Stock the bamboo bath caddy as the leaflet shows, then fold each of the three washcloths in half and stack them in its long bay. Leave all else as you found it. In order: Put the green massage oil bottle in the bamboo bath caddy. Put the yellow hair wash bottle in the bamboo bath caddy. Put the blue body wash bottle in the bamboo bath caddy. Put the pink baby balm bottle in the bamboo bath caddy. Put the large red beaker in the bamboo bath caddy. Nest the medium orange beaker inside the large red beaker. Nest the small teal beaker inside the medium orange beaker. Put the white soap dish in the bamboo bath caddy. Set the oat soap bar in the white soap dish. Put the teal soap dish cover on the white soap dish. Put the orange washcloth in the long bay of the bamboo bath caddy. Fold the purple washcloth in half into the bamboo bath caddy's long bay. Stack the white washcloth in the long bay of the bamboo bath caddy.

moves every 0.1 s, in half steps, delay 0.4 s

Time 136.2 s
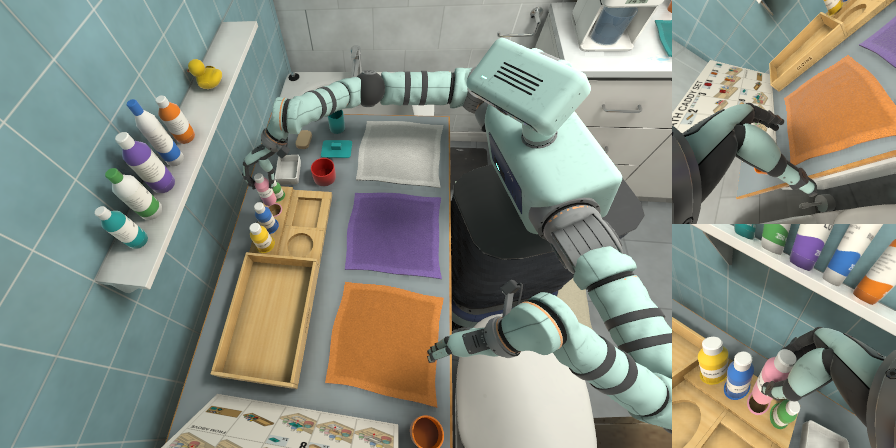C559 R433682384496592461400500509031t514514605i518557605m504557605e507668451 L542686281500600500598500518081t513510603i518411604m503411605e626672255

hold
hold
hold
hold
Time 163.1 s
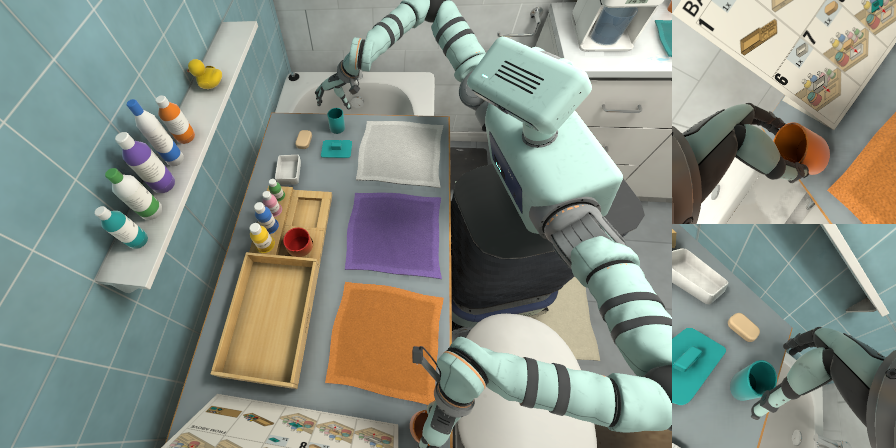C559 R478695469500600500405500531081t513490604i518587604m503588605e557650512 L527700248499600500537501593057t513493605i518423607m504425605e611651257

L499498556500530500500
L497496556500530500500
L497496556502530500500
L499498554502530500500
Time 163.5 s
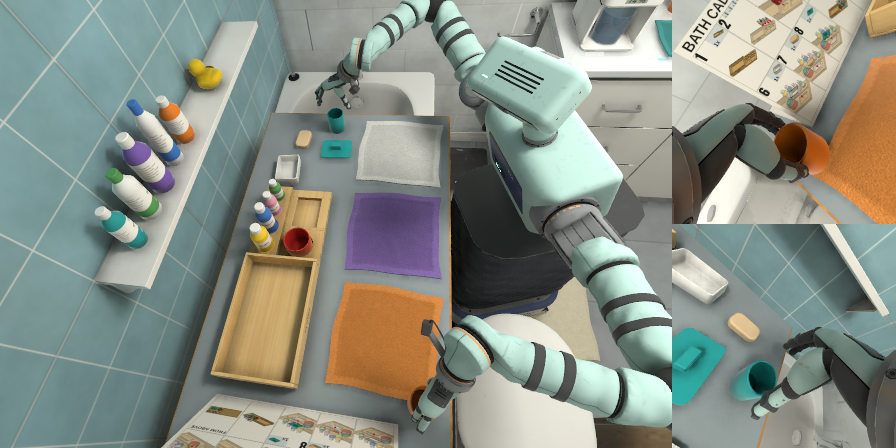C559 R478695469500600500405500531081t513490604i518587604m503588605e557650512 L526697260500600500558500582057t513493605i518423607m504425605e612653257

L499498554500530500500
L499498554500530500500
L499498556502530500500
L499496556502530500500
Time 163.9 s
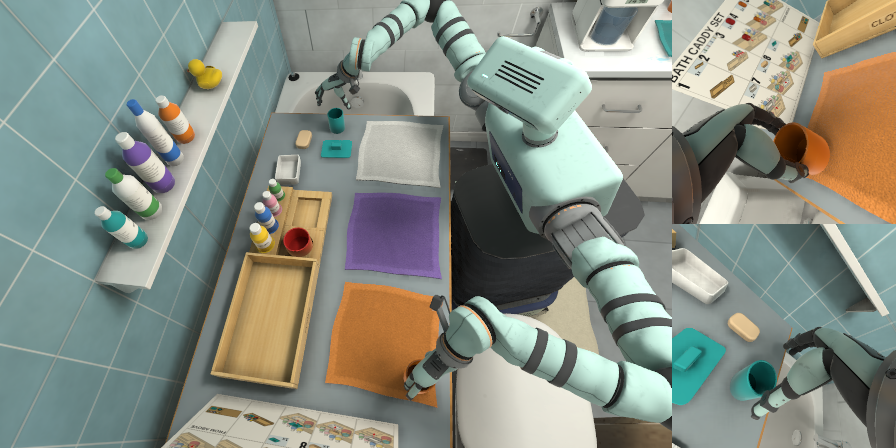C559 R478695469500600500405500531081t513490604i518587604m503588605e557650512 L525697272500600500575500566057t513493605i518423607m504425605e612652257

L497496554502530500500
L495498556502530500500
L491496556500530500500
L485492556500526500500
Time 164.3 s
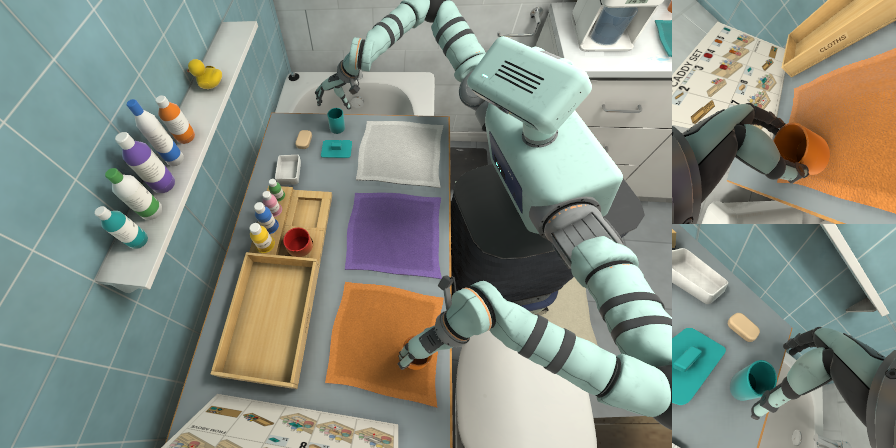C559 R478695469500600500405500531081t513490604i518587604m503588605e557650512 L525698284500600500588500547057t513493605i518423607m504425605e610651257

L477490558502522500500e456460523
L467488557502518502500
L459488557502516502500
L459486557500514500500
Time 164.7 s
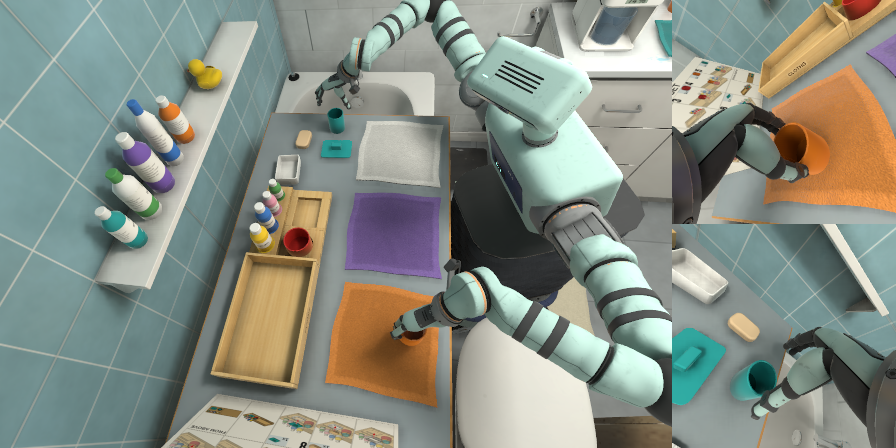C559 R478695469500600500405500531081t513490604i518587604m503588605e557650512 L523698297500600499597500526057t513493605i518423607m504425605e607646259

L461486553500512500500
L471488540502510502500
L484492524502506502500
L494494510t501487499m500510499
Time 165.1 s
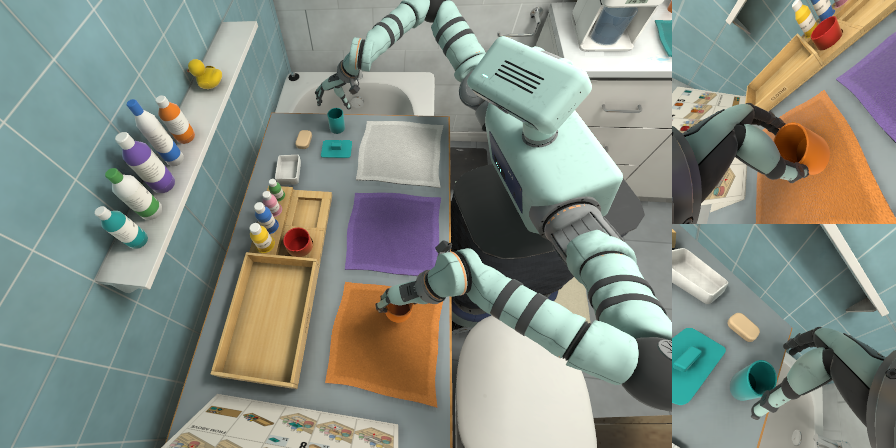C559 R478695469500600500405500531081t513490604i518587604m503588605e557650512 L517696308500600500599500513057t513493605i518423607m504425605e596636266

hold
hold
hold
L504498500500502500500
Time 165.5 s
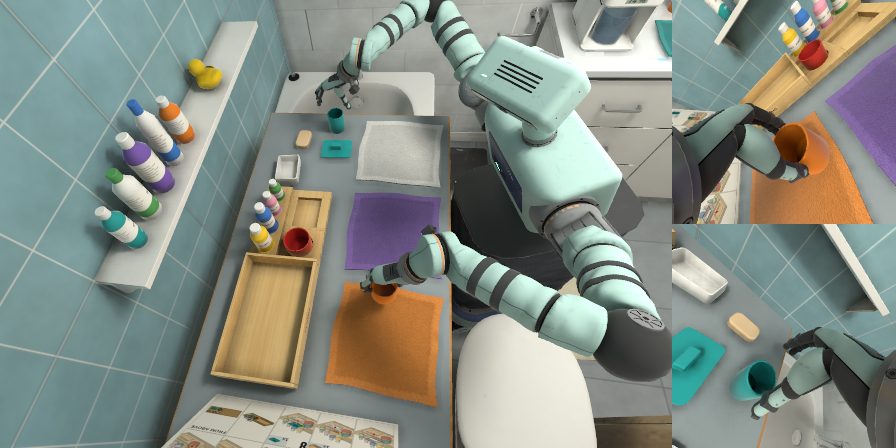C559 R478695469500600500405500531081t513490604i518587604m503588605e557650512 L509694319500600500600500504057t513493605i518423607m504425605e588630272

L506496496
L512490490
L524484480500498500500
L539476469
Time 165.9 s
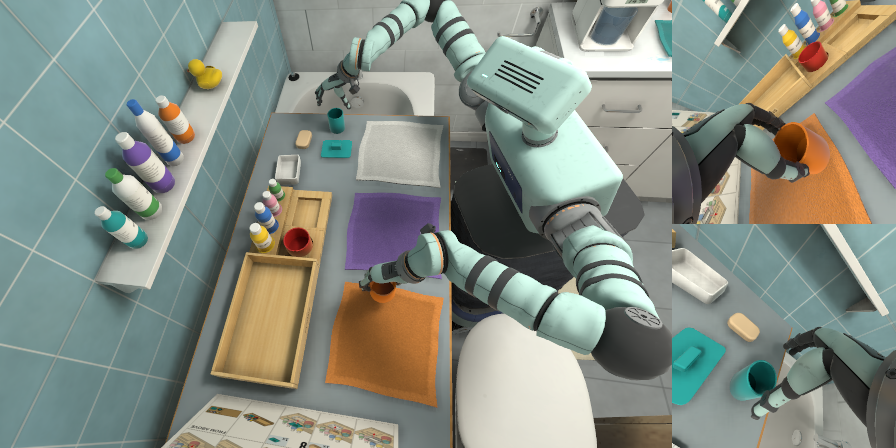C559 R478695469500600500405500531081t513490604i518587604m503588605e557650512 L509694319500600500600500504057t514493605i518423607m503425605e587630273

L549470461500498500500t499488499
L551470457500496500500
L551470457
L549470459
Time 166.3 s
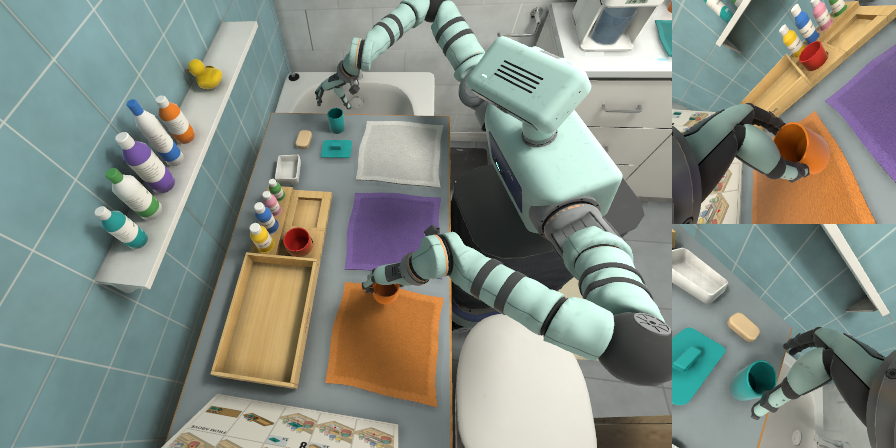C559 R478695469500600500405500531081t513490604i518587604m503588605e557650512 L510693318500600500600500503057t514493605i518423607m503425605e591631270

L541474467498498498500
L530482477
L518488486500498500500
hold
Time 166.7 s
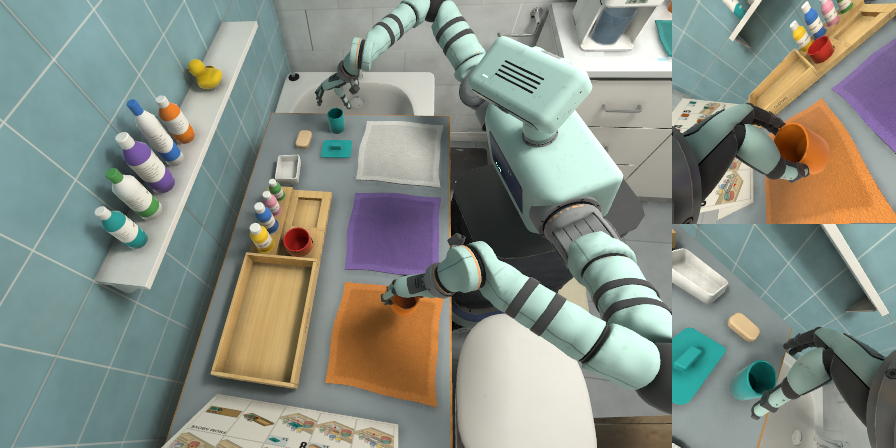C559 R479695469500600500405500531081t513490604i518587604m503588605e557650512 L520687309500600501600500505057t514493605i518423607m503425605e604640262

hold
hold
hold
L502496500
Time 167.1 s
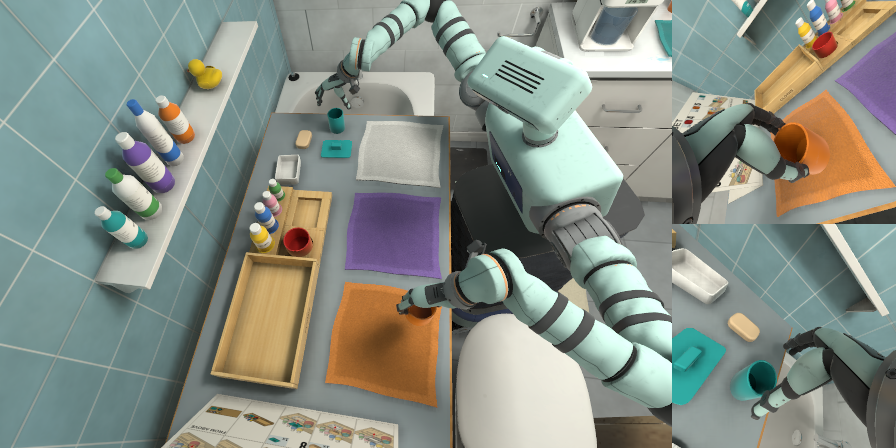C559 R478695469500600500405500531081t513490604i518587604m503588605e557650512 L528683303500600500600500506057t513493605i518423607m503425605e610649258

hold
Lt498488499e492504496
hold
Le488514494
Le484524492
Le478538488
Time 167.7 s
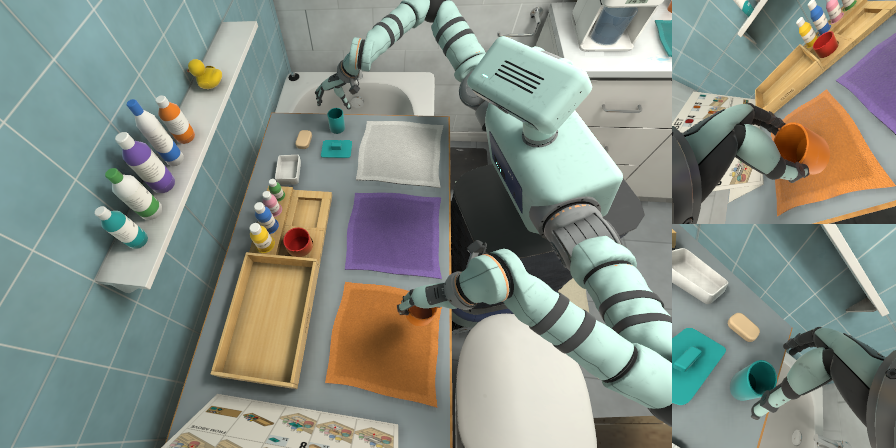C559 R478695469500600500405500531081t513490604i518587604m503588605e557650512 L528683302500600500600500507057t513493605i518423607m503425605e610648258

Le466558485
Le450578487
Le442586495
Le440590501
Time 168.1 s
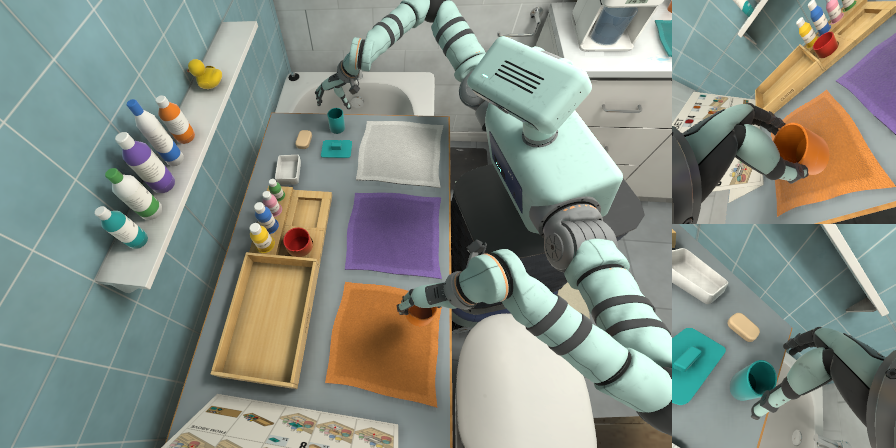C559 R478695469500600500405500531081t513490604i518587604m503588605e557650512 L528683302500600500600500507057t512493604i518423607m503425605e608653256

Le438582511
Le438574517
Le444564521
Le448554525
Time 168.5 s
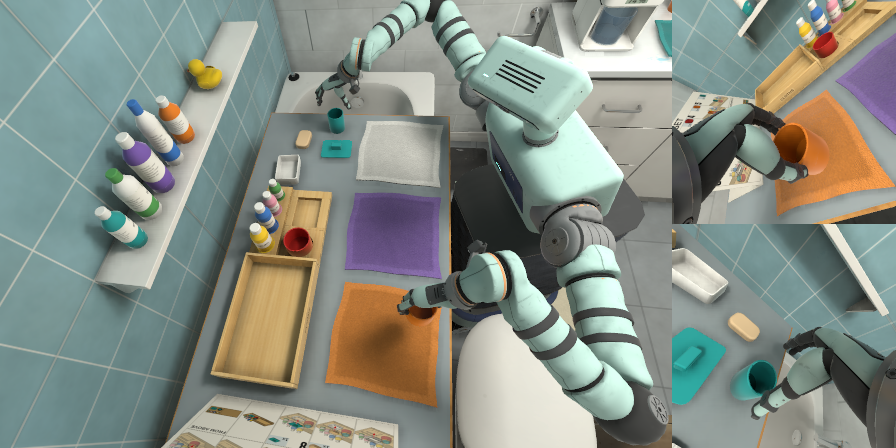C559 R479695469500600500405500531081t513490604i518587604m503588605e557650512 L528683302500600501600500507057t512493604i518423607m503425605e598669254

Lt501488499i499502500e464534519
hold
hold
L496496506
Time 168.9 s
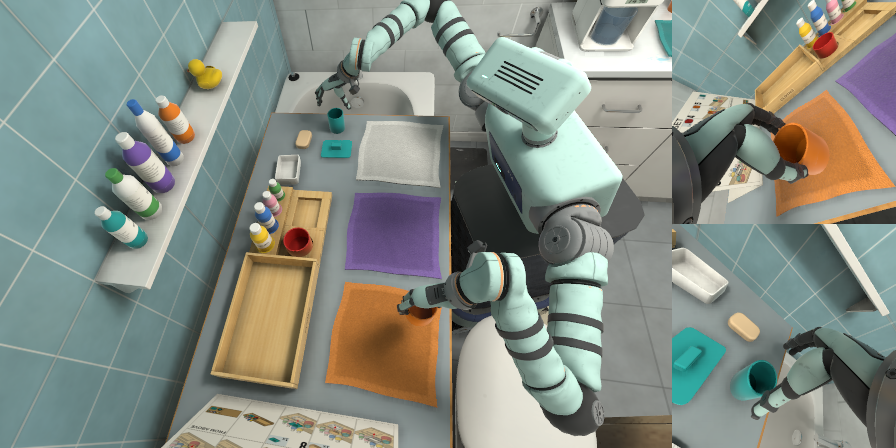C559 R478695469500600500405500531081t513490604i518587604m503588605e557650512 L528683302500600501600500507057t512493604i518423607m503425605e586685257

L486496514498502500500
L472498528500506500500e470488509
L457498537500508500500e462482511
L451496541500508500500
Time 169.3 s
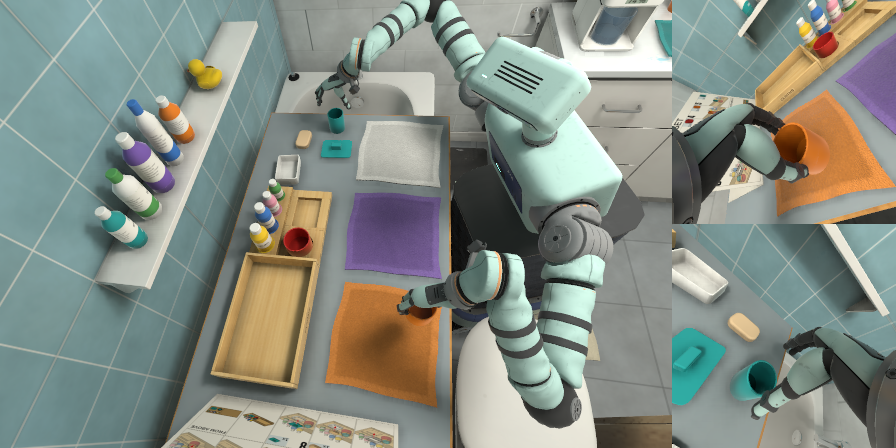C559 R478695469500600500405500531081t513490604i518587604m503588605e557650512 L528683302500600500600500507057t513493604i517423607m503425605e582689259

L449496543500508502500
L449498545500508502500
L449498545502510502500e443504535
L449496545502510502500e445506539
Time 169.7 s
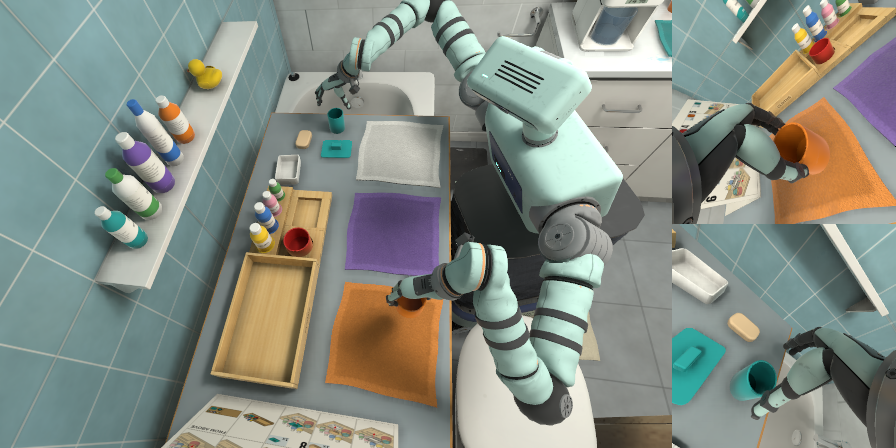C559 R478695469500600500405500531081t513490604i518587604m503588605e557650512 L522683308500600500600500503057t513493604i517423607m503425605e576686261

L449496545500508502500t499488499e441512545
L449496545500508502500e443518551
L449498545500510502500e445520555
L449496543500510502500e449520557
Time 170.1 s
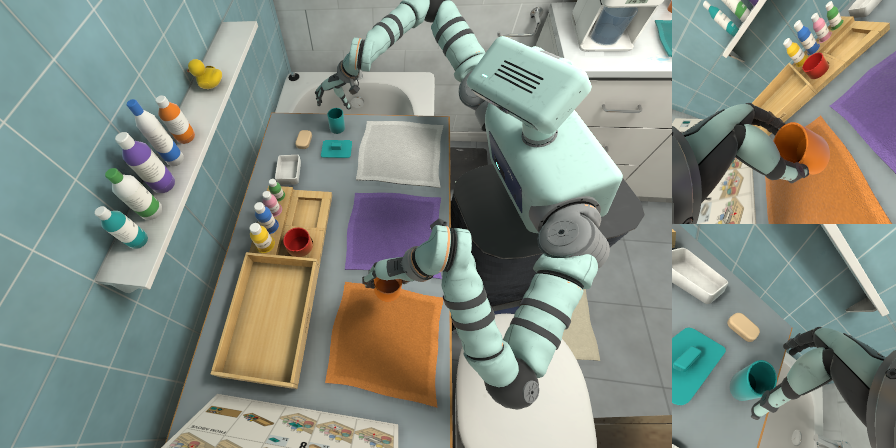C559 R478695469500600500405500531081t513490604i518587604m503588605e557650512 L510683318501600500600499497057t513493604i517423607m503425605e564685267

L449498543502508502500e453520561
L447498541e457518563
L445498539500502502500e459516563
L445500537e463512565
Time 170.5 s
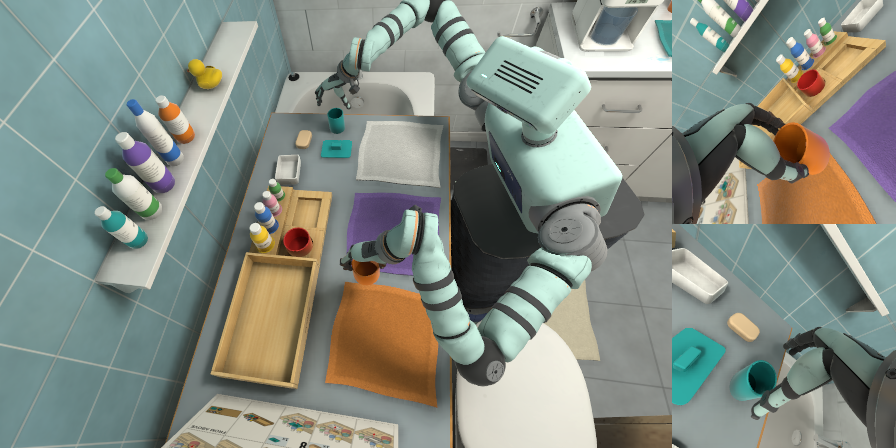C559 R478695469500600500405500531081t513490604i518587604m503588605e557650512 L498683328501600499599499490057t513493604i517423607m503425605e552686277

L443500537e467510565
L443498535e471506566
L443500535
L443500535
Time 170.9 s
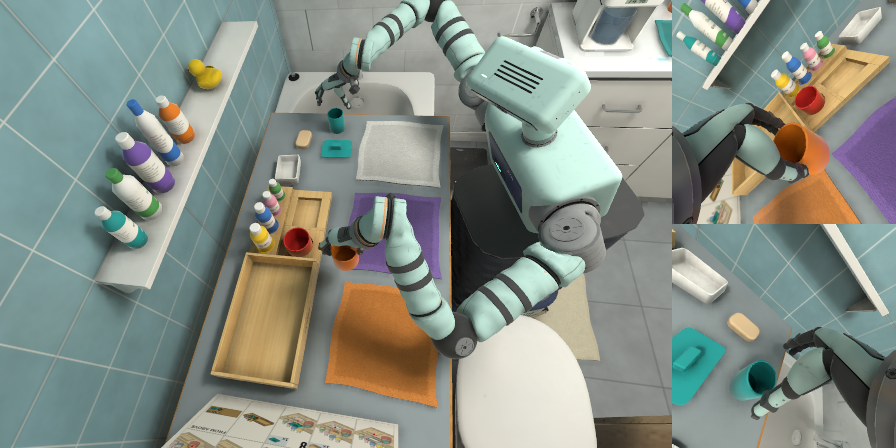C559 R478695469500600500405500531081t513490604i518587604m503588605e557650512 L486683337500600500599499486057t513493604i517423607m503425605e542688290

L445500535
L445500533
L445502533
L452512527
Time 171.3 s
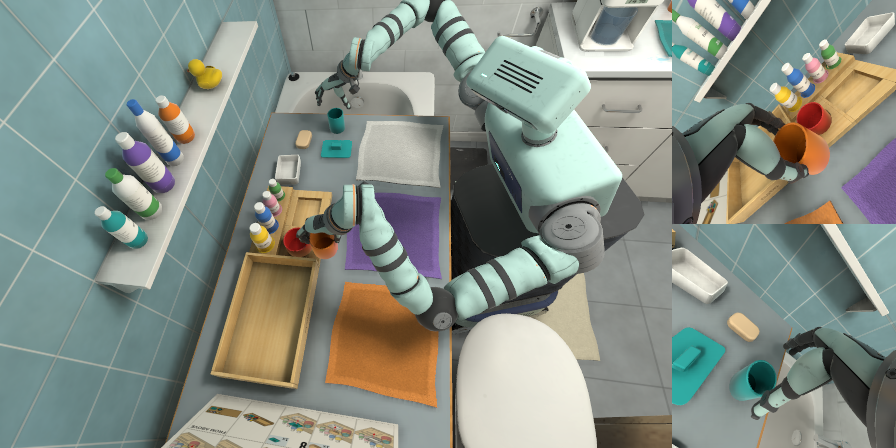C559 R478695469500600500405500531081t513490604i518587604m503588605e557650512 L473683345501600499599499486057t513493604i517423607m503425605e536688304

L462522521
L474524514
L488518506
L498510500
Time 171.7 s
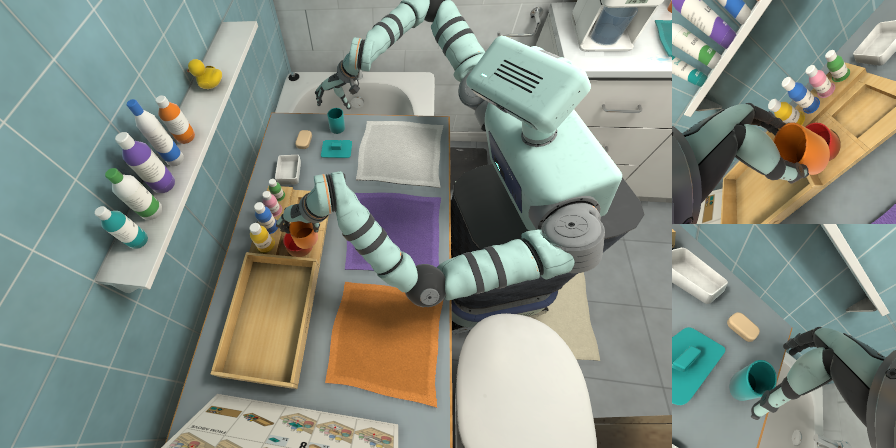C559 R478695469500600500405500531081t513490604i518587604m503588605e557650512 L460684353501600499599499486057t513493604i517423607m503425605e531683315

hold
hold
Lt498488499i501502500
hold
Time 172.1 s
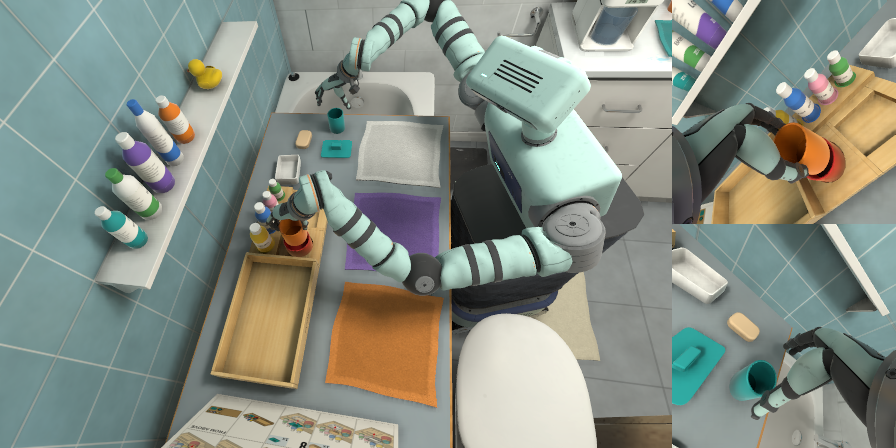C559 R478695469500600500405500531081t513490604i518587604m503588605e557650512 L454689357500600499599500486057t513493604i517423607m503425605e530683320

hold
hold
hold
L504496496
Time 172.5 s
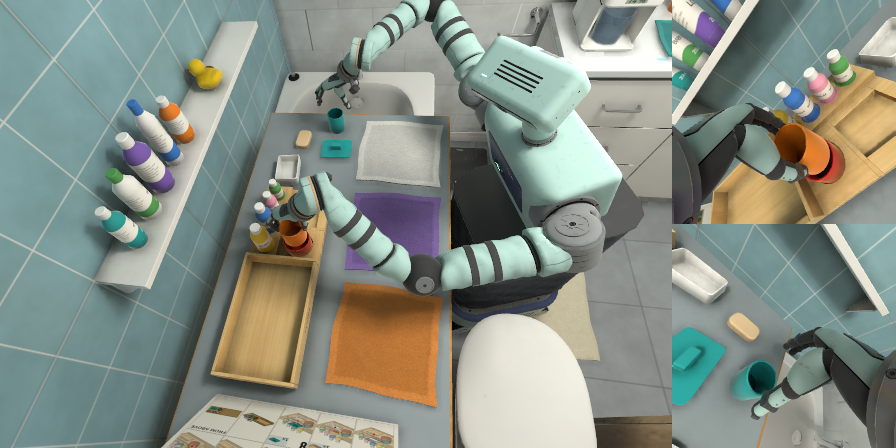C559 R478695469500600500405500531081t513490604i518587604m503588605e557650512 L453690357500600500599500486057t512493604i517423607m503425605e531683319

Lt501488500
hold
hold
hold
hold
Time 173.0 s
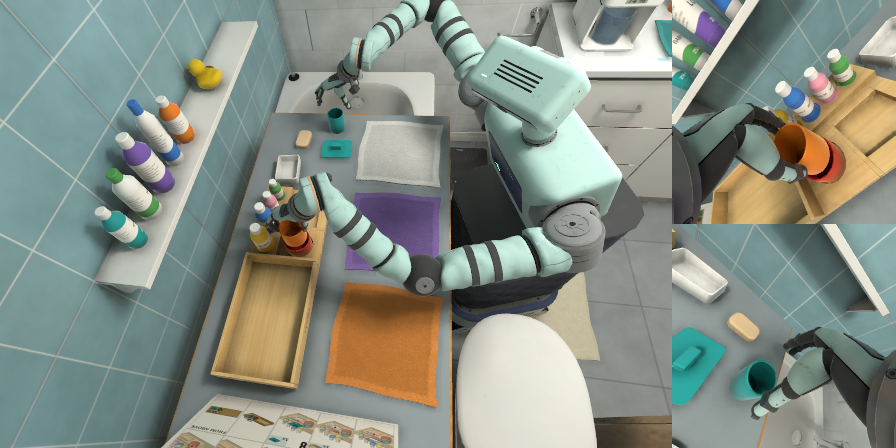C559 R478695469500600500405500531081t513490604i518587604m503588605e557650512 L453690357500600500599500486057t511493604i518423606m503425605e531683319

L506498498
L506502498498500502500
L506504496496500502500
L506504496
L506506498
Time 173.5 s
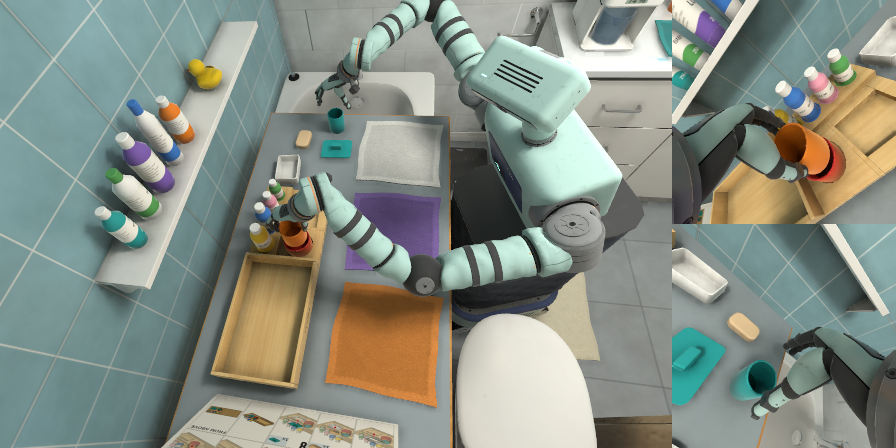C559 R478695469500600500405500531081t513490604i518587604m503588605e557650512 L453690357500600500599500486057t512493605i518423606m503425605e531683319

L504508500
L504508498
L504506498
L502506498i499501500
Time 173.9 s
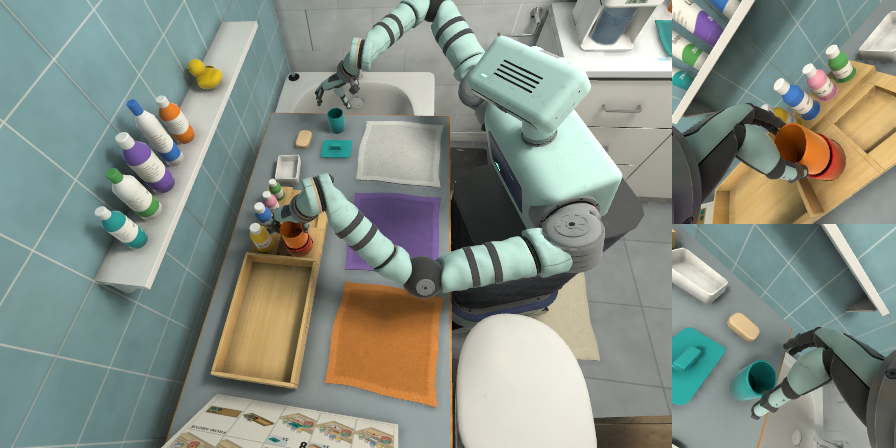C559 R478695469500600500405500531081t513490604i518587604m503588605e557650512 L454691356499600498599501486057t512493605i518423606m503425605e531685319

L502508498
L504508498
L504508498
L504508498
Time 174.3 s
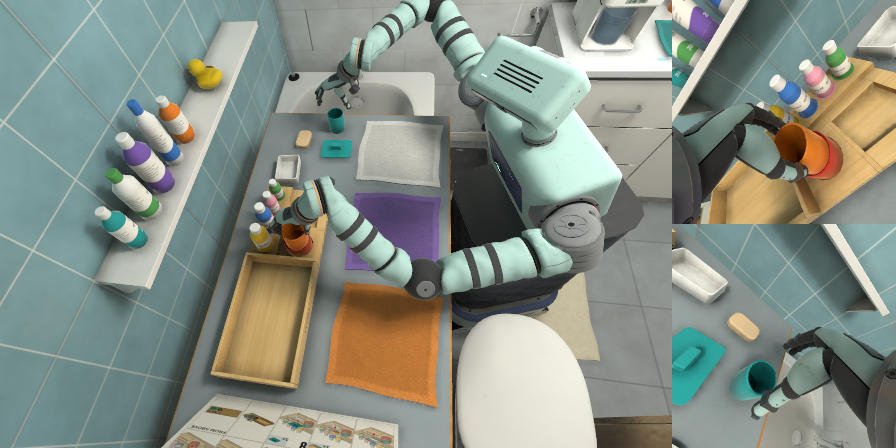C559 R478695469500600500405500531081t513490604i518587604m503588605e557650512 L454693356499600498599501486057t512493605i518423606m503425605e531686318

L504508500
L504506500
L504506498
L502508498
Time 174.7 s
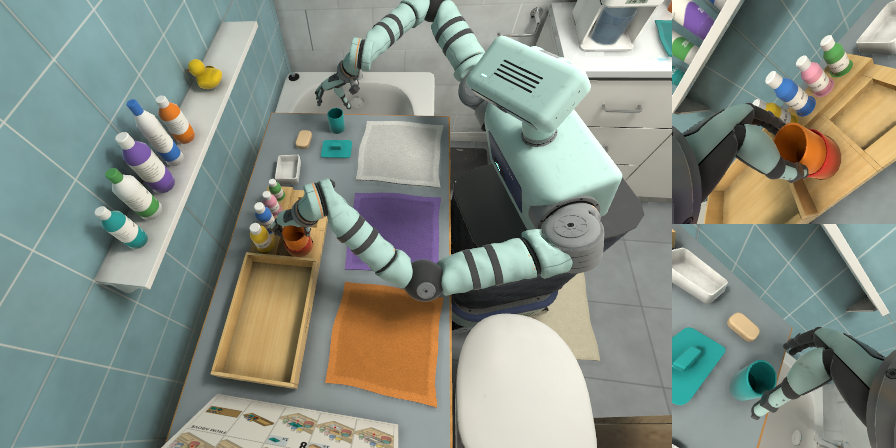C559 R478695469500600500405500531081t513490604i518587604m503588605e557650512 L454696356499600498599501486057t512493605i517423606m503425605e532688318

L502508498
L504508498
L504508498
L504508498
